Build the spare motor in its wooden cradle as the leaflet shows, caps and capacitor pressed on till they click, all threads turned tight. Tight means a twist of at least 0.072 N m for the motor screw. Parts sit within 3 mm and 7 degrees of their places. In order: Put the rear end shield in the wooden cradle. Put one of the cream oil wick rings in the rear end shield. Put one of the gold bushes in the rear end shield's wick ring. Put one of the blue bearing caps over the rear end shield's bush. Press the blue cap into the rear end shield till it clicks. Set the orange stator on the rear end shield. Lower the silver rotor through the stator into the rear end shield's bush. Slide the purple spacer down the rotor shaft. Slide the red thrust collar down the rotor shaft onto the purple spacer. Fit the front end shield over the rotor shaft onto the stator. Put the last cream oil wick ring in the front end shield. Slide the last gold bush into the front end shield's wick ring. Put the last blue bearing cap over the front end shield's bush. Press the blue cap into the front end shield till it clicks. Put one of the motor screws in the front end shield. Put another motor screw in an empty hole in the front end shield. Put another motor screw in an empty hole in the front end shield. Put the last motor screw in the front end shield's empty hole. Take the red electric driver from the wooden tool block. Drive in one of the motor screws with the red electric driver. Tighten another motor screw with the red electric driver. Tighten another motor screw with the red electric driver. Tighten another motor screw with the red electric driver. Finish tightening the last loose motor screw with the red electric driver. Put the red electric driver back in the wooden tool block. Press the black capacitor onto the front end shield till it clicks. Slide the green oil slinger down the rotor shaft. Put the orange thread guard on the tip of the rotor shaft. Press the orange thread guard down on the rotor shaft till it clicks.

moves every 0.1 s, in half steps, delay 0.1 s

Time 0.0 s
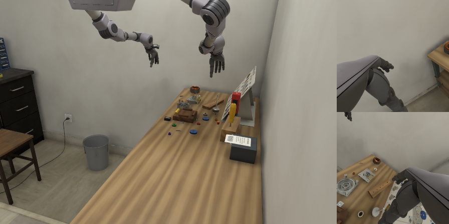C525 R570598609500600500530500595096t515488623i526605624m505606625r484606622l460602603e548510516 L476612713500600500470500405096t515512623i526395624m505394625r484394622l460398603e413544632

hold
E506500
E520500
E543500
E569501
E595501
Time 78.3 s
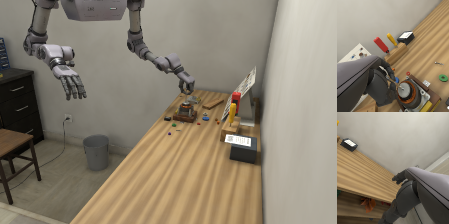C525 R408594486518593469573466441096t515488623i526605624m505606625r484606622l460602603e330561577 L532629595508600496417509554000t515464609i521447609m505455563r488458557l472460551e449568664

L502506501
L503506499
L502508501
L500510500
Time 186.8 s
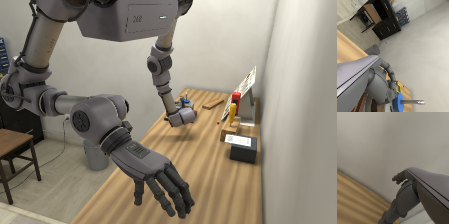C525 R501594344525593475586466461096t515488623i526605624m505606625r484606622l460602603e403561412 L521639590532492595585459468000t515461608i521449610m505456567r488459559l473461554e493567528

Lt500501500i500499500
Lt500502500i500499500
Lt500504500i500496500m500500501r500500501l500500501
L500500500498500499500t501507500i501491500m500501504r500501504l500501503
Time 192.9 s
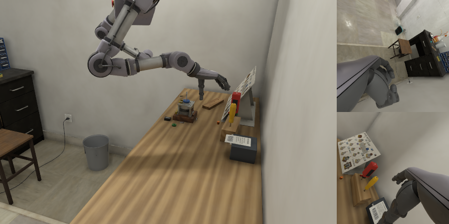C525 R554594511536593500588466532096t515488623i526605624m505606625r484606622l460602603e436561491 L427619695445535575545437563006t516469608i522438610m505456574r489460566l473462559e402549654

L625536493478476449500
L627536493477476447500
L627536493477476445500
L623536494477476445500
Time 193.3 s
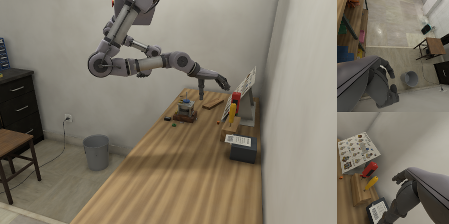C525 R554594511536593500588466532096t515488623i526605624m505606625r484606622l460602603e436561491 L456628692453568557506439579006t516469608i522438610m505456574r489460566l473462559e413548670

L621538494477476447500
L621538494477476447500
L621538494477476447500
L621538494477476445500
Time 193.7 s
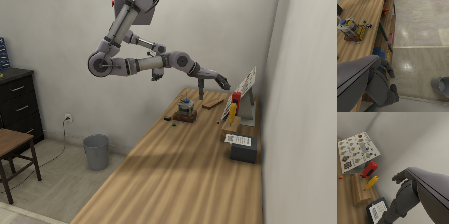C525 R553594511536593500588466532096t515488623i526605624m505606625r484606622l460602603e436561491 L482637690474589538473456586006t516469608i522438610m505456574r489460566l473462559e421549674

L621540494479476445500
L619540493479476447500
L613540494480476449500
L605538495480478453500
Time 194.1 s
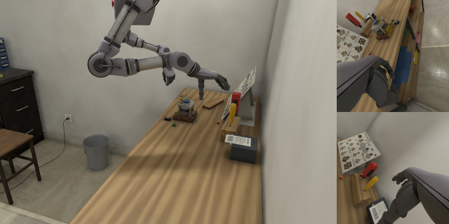C525 R553594511536593500588466532096t515488623i526605624m505606625r484606622l460602603e436561491 L504644688499597523450479584006t516469608i522438610m505456574r489460566l473462559e427554673

L593536496483480456500
L575536495487484464500
L556538497490486469500
L533536500492490479500
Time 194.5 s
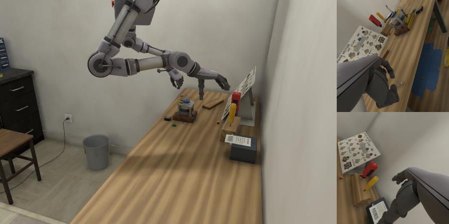C525 R553594511536593500588466532096t515488623i526605624m505606625r484606622l460602603e436561491 L523651686524596513438505578006t516469608i522438610m505456574r489460566l473462559e437561669

L512532500495494485500
L502518502
L498508500499498496500
hold
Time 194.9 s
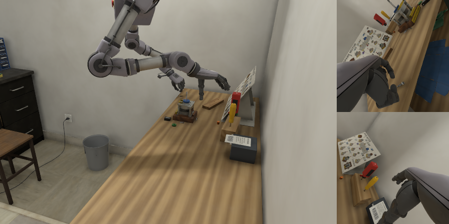C525 R553594511536593500588466532096t515488623i526605624m505606625r484606622l460602603e436561491 L526656686533594511435513575006t516469608i522438610m505456574r489460566l473462559e443564667

hold
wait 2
L502500498
hold
hold
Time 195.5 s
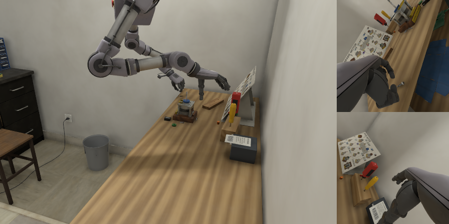C525 R553594511536593500588466532096t515488623i526605624m505606625r484606622l460602603e436561491 L526656686533594511435514575006t516469608i522438610m505456574r489460566l473462559e443564667

hold
L504512497
L507526493498502500500
L511532492
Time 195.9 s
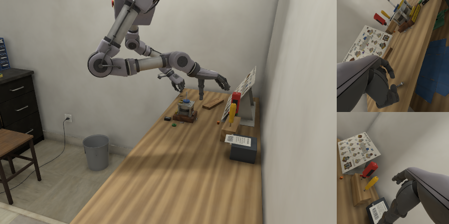C525 R553594511536593500588466532096t515488623i526605624m505606625r484606622l460602603e436561491 L526658686533594511435514575006t516469608i522438610m505456574r489460566l473462559e443564666

L512530498500502502500
L509528502
L509524502
L504516501
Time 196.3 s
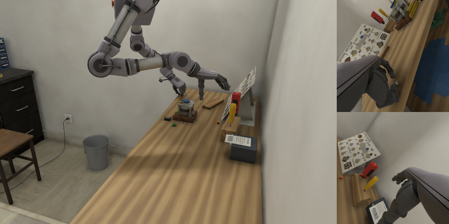C525 R554594511536593500588466532096t515488623i526605624m505606625r484606622l460602603e436561491 L529664685532594511436514576006t516469608i522438610m505456574r489460566l473462559e453567664

L504512501
hold
hold
hold
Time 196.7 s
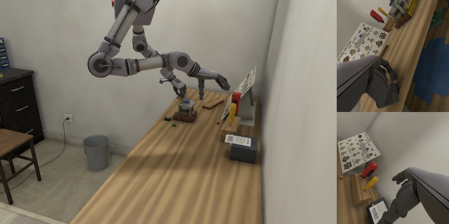C525 R553594511536593500588466532096t515488623i526605624m505606625r484606622l460602603e436561491 L529666685532594511436513576006t516469608i522438610m505456574r489460566l473462559e456567663

Lt500499501i500502500
L500502500t500496501i500505500
hold
Lt500496500i500505500
Lt500497500i499505500
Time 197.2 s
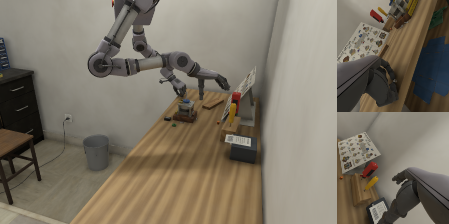C525 R553594511536593500588466532096t515488623i526605624m505606625r484606622l460602603e436561491 L529666686532594511436513576000t515465608i522443610m505456574r489460566l473462559e456567663

Li499505500
Lt500497500i499505500
Lt500496500
Lt500496500
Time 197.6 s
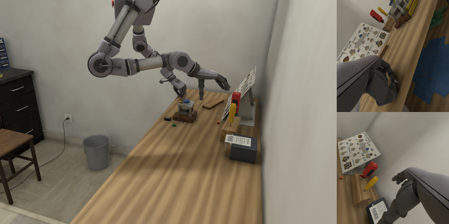C525 R554594511536593500588466532096t515488623i526605624m505606625r484606622l460602603e436561491 L529666685532594511436513576000t515462608i521448610m505456574r489460566l473462559e456567663

Lt501499499i500502499
Lt501497497i499504497m500500497r500500497l500500498
hold
L498500500t501496498i500505497m500500497r500500497l500500497
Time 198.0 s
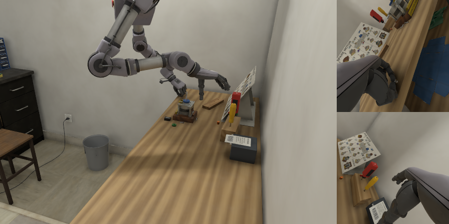C525 R554594511536593500588466532096t515488623i526605624m505606625r484606622l460602603e436561491 L529666685532594511436513576000t515462608i521449609m505456573r489460564l473462558e456567663

Lt501497500i500503499m500500497r500500497
Lt501498500m500500497l500500498
Lm500500497r500499498l500499498
Lt501498499
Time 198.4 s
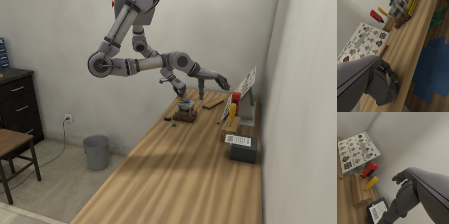C525 R553594511536593500588466532096t515488623i526605624m505606625r484606622l460602603e436561491 L529666685532594511436513576000t515462608i521449610m505456568r489459560l473462555e455567663

Lt501497499i500504498
L500498500t501495498i499506497m500500498r500499499l500499499
L500494500m500500497r500499498l500499498
L500490500t501494497i499506496r500499497
L500486500t502494497m500499498l500499498
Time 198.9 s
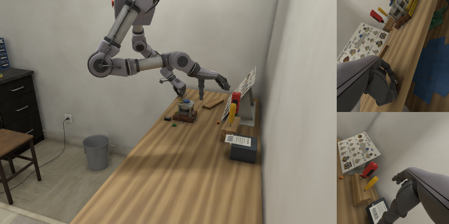C525 R553594511536593500588466532096t515488623i526605624m505606625r484606622l460602603e436561491 L529665685532594511436513576000t515462608i521450610m505456566r488458559l472461553e455567664

L500480500
L502474500498500500500t502496498i500504497
L500466498493496504500
L501456496485492505500m500500501r500500501l500501501
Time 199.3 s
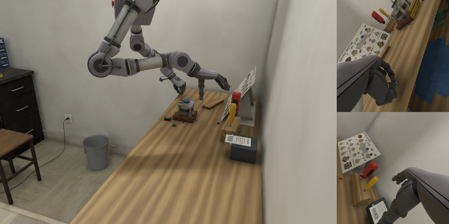C525 R553594511536593500588466532096t515488623i526605624m505606625r484606622l460602603e436561491 L529661685532594510436514575000t514461608i521450610m505455564r488458557l472460552e449566665

L500450482472486512500
L503452463461480518500t502497499m500501502r500501502
L501462445451476522500l500500501
L501472433449476522500
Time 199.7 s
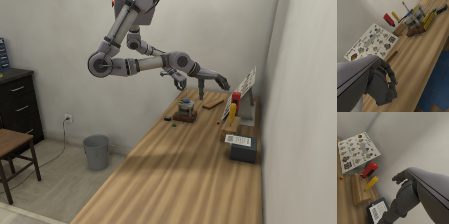C525 R554594511536593500588466532096t515488623i526605624m505606625r484606622l460602603e436561491 L529651680522597493426522564000t514461608i521450610m505456566r488458558l472461553e445564667

L499476425447474523500m500500501r500500501l500500501
L499478425447474523500m500500502l500501501
L500478427447474523500r500500501l500501502
L500480429448474525500m500500502r500501501
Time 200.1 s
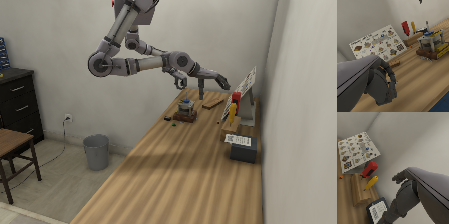C525 R553594511536593500588466532096t515488623i526605624m505606625r484606622l460602603e436561491 L528646663511591460412528539000t515461608i521450610m505456567r488458560l473461554e443565664

L499480425446474525500r500501502
L497480425447474523500
L497480425447474523500
L495482425447474523500
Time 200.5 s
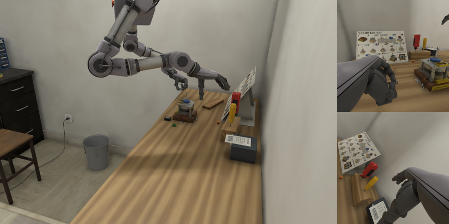C525 R554594511536593500588466532096t515488623i526605624m505606625r484606622l460602603e436561491 L528641649507575434404523516000t515461608i521450610m505456569r489459561l473462555e441567660

L497482423447474523500
L495482422448474525500
L495482422448474525500m500500499r500500499
L495482422447474523500r500499498l500500499
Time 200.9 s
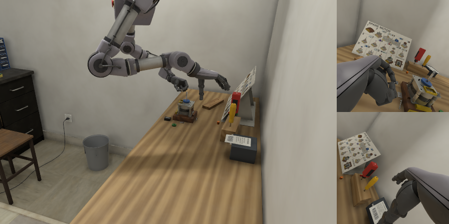C525 R554594511536593500588466532096t515488623i526605624m505606625r484606622l460602603e436561491 L527636630512543411401504489000t515461608i521450610m505456569r489459562l473462555e435570650

L495484424449474522500m500500498
L495484424449474522500
L494486428453476522500r500500499
L496490438459480518500l500499499
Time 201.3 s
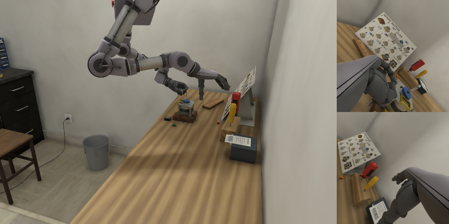C525 R553594511536593500588466532096t515488623i526605624m505606625r484606622l460602603e436561491 L527632616523516404405485475000t515461608i521450610m505456567r488458560l473462554e431571641

L496504450466484515500
L497518466474488511500
L498526480482490510500
L498526492491494506500
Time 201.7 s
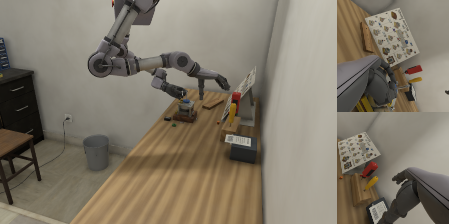C525 R553594511536593500588466532096t515488623i526605624m505606625r484606622l460602603e436561491 L527631605534495406411467469000t515461608i521450610m505456567r488459559l472461553e429572632

hold
hold
L500500500
L500502500500500500500
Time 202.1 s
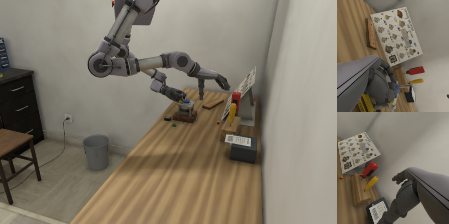C525 R553594511536593500588466532096t515488623i526605624m505606625r484606622l460602603e436561491 L526635604537492407413463468000t515461608i521450610m505456567r488459559l472461553e431573630

hold
hold
hold
L500502500497500507500
L502506502497500515500
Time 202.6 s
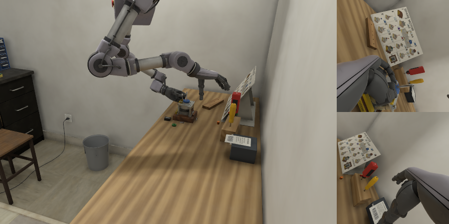C525 R553594511536593500588466532096t515488623i526605624m505606625r484606622l460602603e436561491 L527635604537492407413463468000t515461608i521450610m505456567r488459559l472461553e431573630

L502506502495500517500
L502506502496500513500
L500506500
L500506500
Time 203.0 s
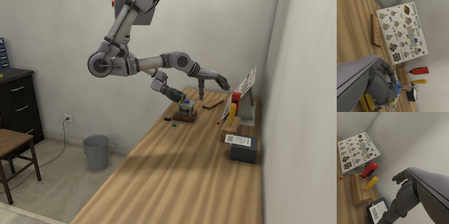C525 R553594511536593500588466532096t515488623i526605624m505606625r484606622l460602603e436561491 L527636605538493408417453470000t515461608i521450610m505456567r488459559l472461553e431573629

L500506500500500502500
L500506500
L500506500
L500506500
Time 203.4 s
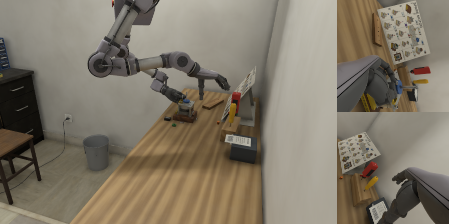C525 R553594511536593500588466532096t515488623i526605624m505606625r484606622l460602603e436561491 L527637605538494408417452470000t515461608i521450610m505456567r488459559l472461553e431573629

L500506500
L500506500
L500504500
L500502500
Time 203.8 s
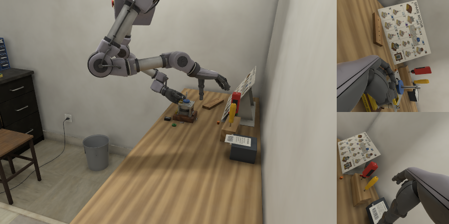C525 R553594511536593500588466532096t515488623i526605624m505606625r484606622l460602603e436561491 L527639605538494408417453470000t515461608i521450610m505456567r488459559l472461553e432573629

hold
Lt503497499i500505496
hold
hold
L500500500502500498500t501498499i500503498
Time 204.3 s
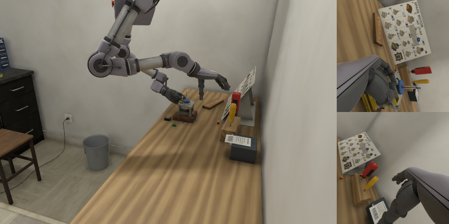C525 R553594511536593500588466532096t515488623i526605624m505606625r484606622l460602603e436561491 L527639605538494408417453470000t515461608i521450610m505456567r488459559l472461553e432573629

Lt499500500i500501500
Lt500501500i500499500
hold
Lt500501500i500498500
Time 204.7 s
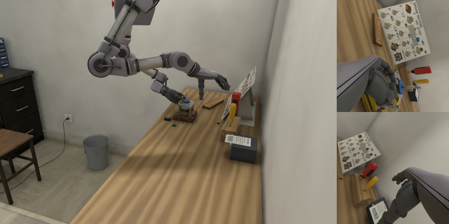C525 R553594511536593500588466532096t515488623i526605624m505606625r484606622l460602603e436561491 L527639605538494408417454469000t514462608i521449610m505456567r488459559l472461553e432573630

Lt500502500i500498500
Lt500505500i500494500m500500502r500500501l500501501
L500500500498500502500t501508500i501491500m500500504r500501504l500501503
Lt501506500m500500505r500501505l500501504
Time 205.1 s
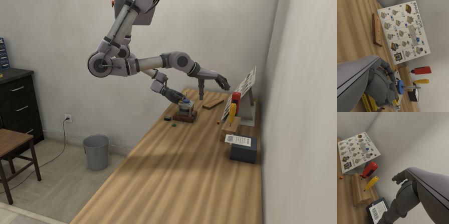C525 R553594511536593500588466532096t515488623i526605624m505606625r484606622l460602603e436561491 L527639605538494408417454469000t514464608i521446610m505456567r488459559l473461554e432573630

Lt501502500m500500505r500501505l500501504
L498498502l500501503
L497496505m500500502r500500502
L496488511l500500501
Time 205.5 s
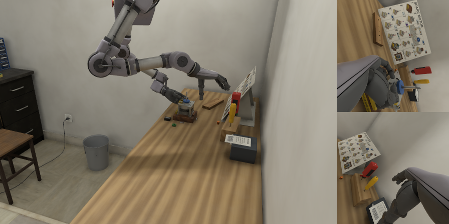C525 R554594511536593500588466532096t515488623i526605624m505606625r484606622l460602603e436561491 L527639605538494408417453470007t516469608i522439610m505456573r489460565l473462558e432573630

L495480513
L493474516
L495474513
L496482509
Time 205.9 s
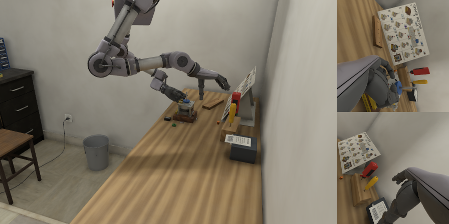C525 R553594511536593500588466532096t515488623i526605624m505606625r484606622l460602603e436561491 L526635607537494408417452470006t516469608i522439610m505456574r489460566l473462559e429572631

hold
hold
hold
L498482502507506496500t500503500i501496500
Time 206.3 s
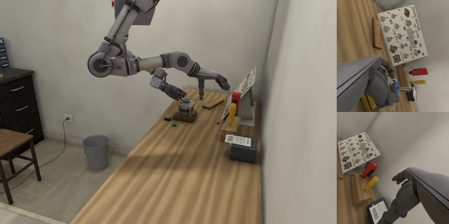C525 R553594511536593500588466532096t515488623i526605624m505606625r484606622l460602603e436561491 L525633608538494408417452470006t516469608i522439610m505456574r489460566l473462559e427571632

L491468508515510495500t500507500i501493500
L473476520527518495500t500510502i501490500
L453498530535524493500t500509501i501492500
L439516541543530489500t500505500
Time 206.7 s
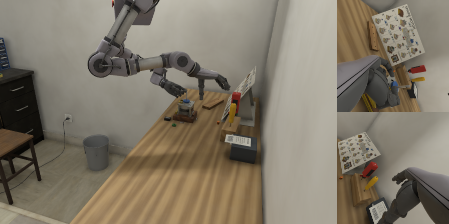C525 R553594511536593500588466532096t515488623i526605624m505606625r484606622l460602603e436561491 L521629611529506404413459471018t516477609i523430610m505456574r489460566l473462559e421568637

L431526544549532488500
L427530545551534488500
L427530543551534488500
L427532543553534487500
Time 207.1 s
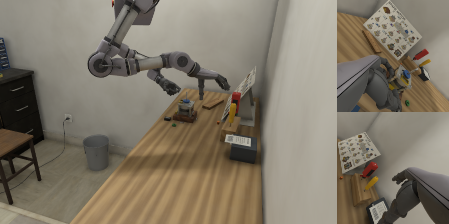C525 R553594511536593500588466532096t515488623i526605624m505606625r484606622l460602603e436561491 L507635620509537407405475481023t516480609i523427610m505456574r489460566l473462559e415562646

L425532542553534487500
L426532539551534488500
L430532538549534488500
L436530535547532489500
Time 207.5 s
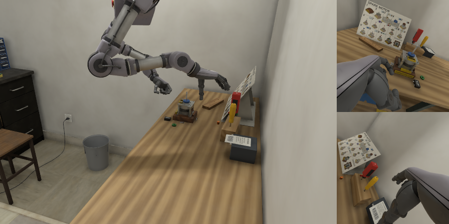C525 R553594511536593500588466532096t515488623i526605624m505606625r484606622l460602603e436561491 L493642628495564423401486495023t516480609i523427610m505456574r489460566l473462559e410558650

L441528530541528490500
L454526524533522491500
L467528517527518495500
L481526508522514496500
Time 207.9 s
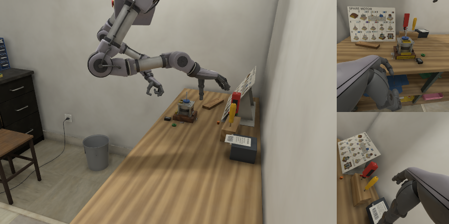C525 R553594511536593500588466532096t515488623i526605624m505606625r484606622l460602603e436561491 L480649635487584447401493512023t516480609i523427610m505456574r489460566l473462559e405553650

L490524502516510497500
hold
L500504500
hold
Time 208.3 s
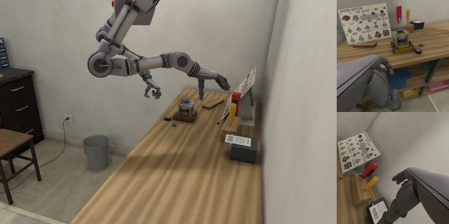C525 R553594511536593500588466532096t515488623i526605624m505606625r484606622l460602603e436561491 L478653637486590458402493519023t516480609i523427610m505456574r489460566l473462559e404554647

hold
B501499499
B508496491
B521491477
B535485462
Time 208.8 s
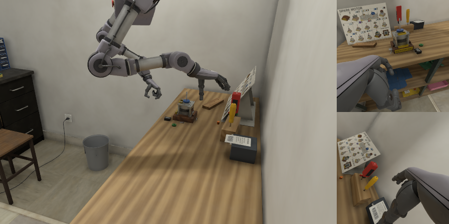C525 R554594510535594500589466531096t515488623i526605624m505606625r484606622l460602603e436561491 L479653636485590458402493520023t516480609i523427610m505456574r489460566l473462559e406554647

B546479450
B552476444
B552476443
B547479449
